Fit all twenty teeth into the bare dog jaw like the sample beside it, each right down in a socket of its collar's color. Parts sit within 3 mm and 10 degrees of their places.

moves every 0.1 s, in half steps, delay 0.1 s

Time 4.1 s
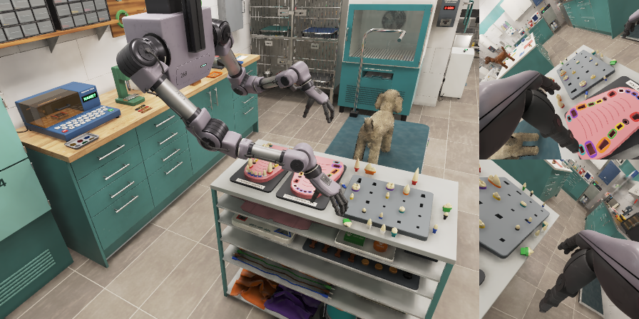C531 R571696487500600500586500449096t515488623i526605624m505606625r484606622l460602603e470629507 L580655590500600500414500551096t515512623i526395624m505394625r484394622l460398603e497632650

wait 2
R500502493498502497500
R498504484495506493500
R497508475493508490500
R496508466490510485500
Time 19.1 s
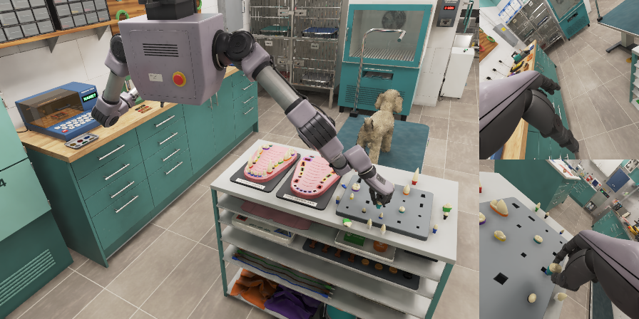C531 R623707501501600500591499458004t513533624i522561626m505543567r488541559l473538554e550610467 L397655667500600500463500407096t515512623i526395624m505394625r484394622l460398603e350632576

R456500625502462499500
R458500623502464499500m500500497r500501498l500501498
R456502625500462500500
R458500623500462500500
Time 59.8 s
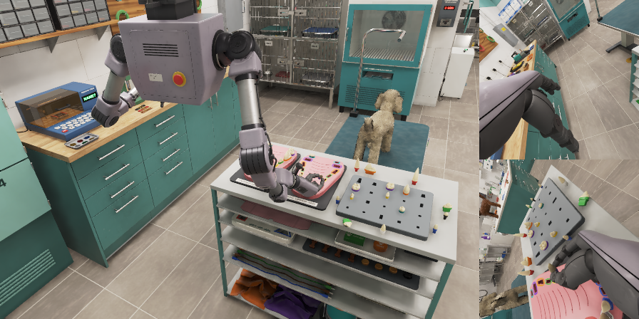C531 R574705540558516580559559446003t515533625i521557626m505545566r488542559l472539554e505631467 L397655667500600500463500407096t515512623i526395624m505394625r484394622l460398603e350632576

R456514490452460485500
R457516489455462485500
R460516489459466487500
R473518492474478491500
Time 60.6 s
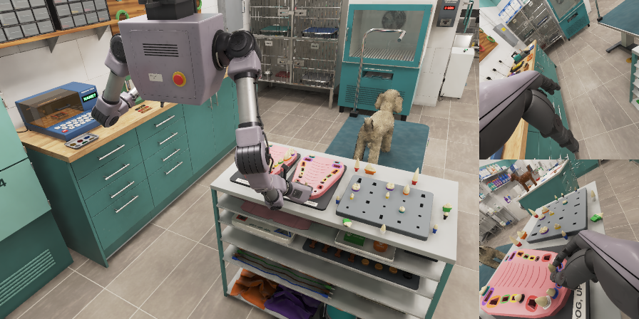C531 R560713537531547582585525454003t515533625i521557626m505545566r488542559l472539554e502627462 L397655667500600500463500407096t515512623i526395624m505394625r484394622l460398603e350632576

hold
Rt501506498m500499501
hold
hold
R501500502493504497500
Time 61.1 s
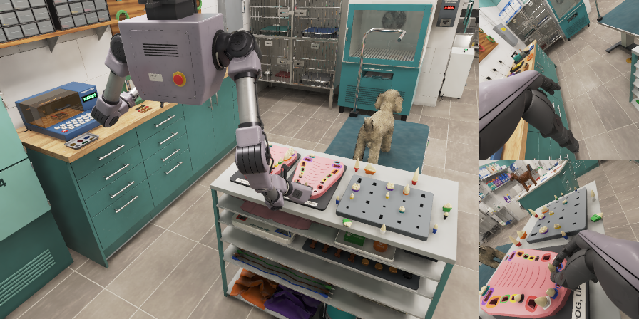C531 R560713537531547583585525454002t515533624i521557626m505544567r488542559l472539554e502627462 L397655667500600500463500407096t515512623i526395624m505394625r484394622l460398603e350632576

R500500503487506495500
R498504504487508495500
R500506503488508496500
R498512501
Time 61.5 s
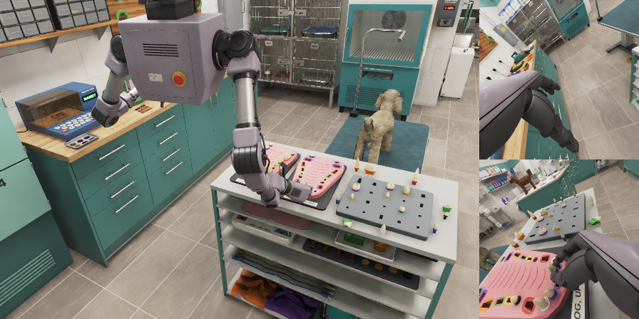C531 R560713537535552578584519449002t515533624i521557626m505544567r488542559l472539554e499629463 L397655667500600500463500407096t515512623i526395624m505394625r484394622l460398603e350632576

R498516501496502498500
R500514500
R500514500
R500514500t500505499
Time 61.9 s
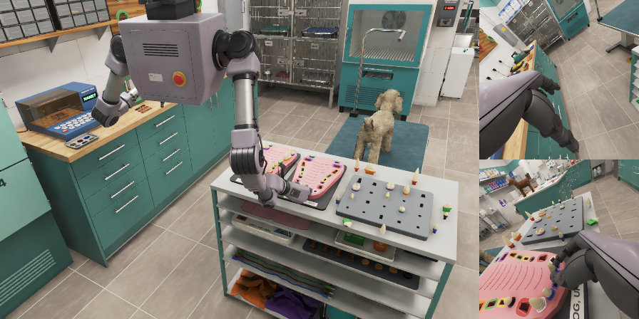C531 R560716537538555575583516446002t516534624i521557626m505544567r488542559l472539554e498631466 L397655667500600500463500407096t515512623i526395624m505394625r484394622l460398603e350632576

R500510500
hold
hold
hold
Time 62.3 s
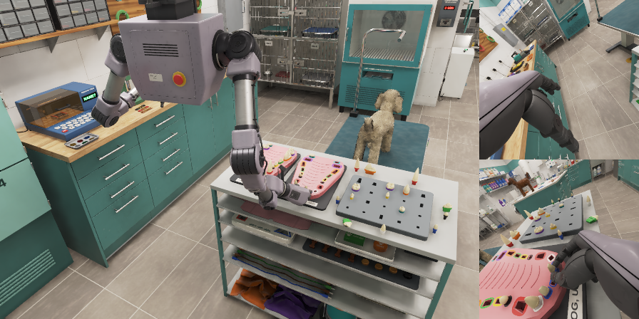C531 R560718537538555575583516446002t515533624i521557626m505544567r488542559l472539554e498632467 L397655667500600500463500407096t515512623i526395624m505394625r484394622l460398603e350632576

hold
hold
R500502500t501503499i500498499
Rt500499500i500499500
Ri500501500
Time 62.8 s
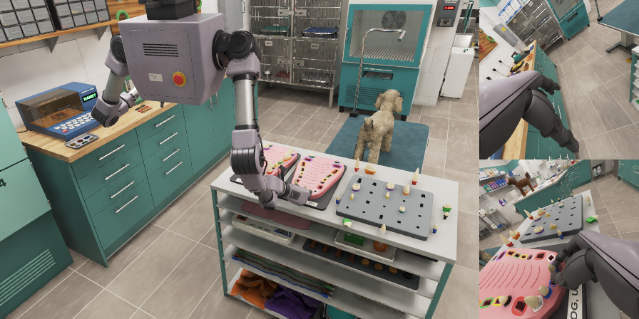C531 R560718537538555575583516446002t515533624i521557626m505544567r488542559l472539554e498632467 L397655667500600500463500407096t515512623i526395624m505394625r484394622l460398603e350632576

Rt500499500
Rt500499500i500501500
Rt500499500i500502500
Rt500496500i500505500
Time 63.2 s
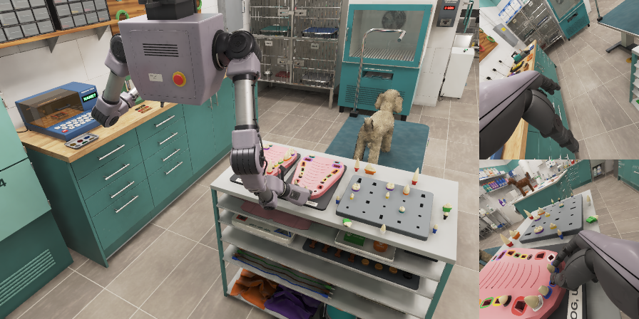C531 R560718537538555575583516446004t515531624i521558626m505544567r488542559l472539554e498632467 L397655667500600500463500407096t515512623i526395624m505394625r484394622l460398603e350632576

Rt500495500i501508500m500500503r500499503l500499503
Rm500500505r500499505l500499504
R500496500t500499500m500500505r500499505l500499504
R500488500i500501500m500500504r500499504l500499503
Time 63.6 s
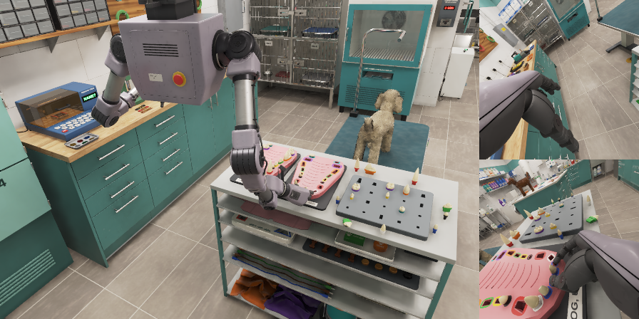C531 R560718537538555575583516446013t515527624i522566626m505543571r489541563l473538557e498632467 L397655667500600500463500407096t515512623i526395624m505394625r484394622l460398603e350632576

R500480500
R500476500
R500476500
R500486500
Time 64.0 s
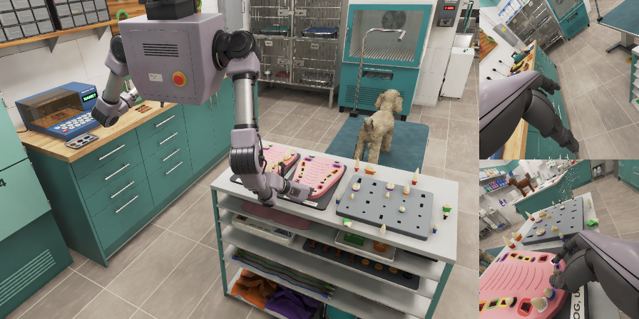C531 R560714537538555575583516446013t515527624i522566626m505543574r489540566l473538559e498630465 L397655667500600500463500407096t515512623i526395624m505394625r484394622l460398603e350632576

hold
hold
R502478503498498497500t500498500i500501500
R508454511497494492500t500495500i500505500
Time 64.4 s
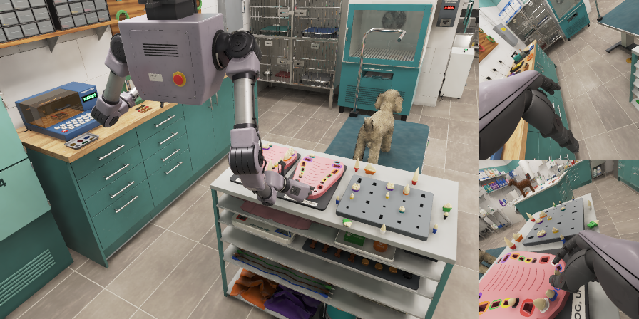C531 R560712537538555575583516446013t515527624i522566626m505543574r489540566l473538559e497629464 L397655667500600500463500407096t515512623i526395624m505394625r484394622l460398603e350632576

R520438525493486483500t500492500i501508500
R533430540490478473500t500490500i501510500
R539432548491474467500t500489500i501510500
R540440550495474465500t500490500i501509500
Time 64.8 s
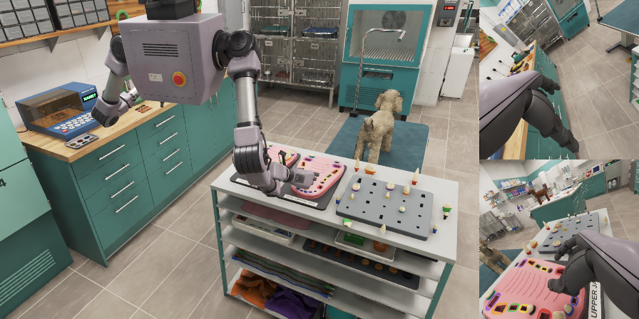C531 R565699544537554576590500457027t515518624i523576626m505543574r489540566l473538559e501626461 L397655667500600500463500407096t515512623i526395624m505394625r484394622l460398603e350632576

R529462538496478471500
R518484522498486484500
R507494510500494493500
hold
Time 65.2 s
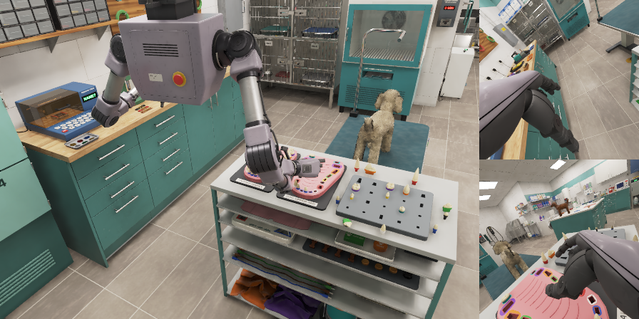C531 R571691551535550579594483470038t515510624i524583626m505543574r489540566l473538559e510626461 L397655667500600500463500407096t515512623i526395624m505394625r484394622l460398603e350632576

hold
hold
hold
B498495503
B494488507
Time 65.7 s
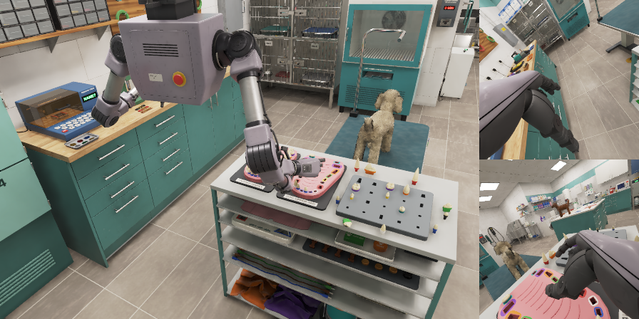C531 R571691551535549580594482470038t515510624i524583626m505543574r489540566l473538559e510626461 L397655667500600500463500407096t515512623i526395624m505394625r484394622l460398603e350632576

B489478513
R502500496 B484469519
B481462523
B478455527
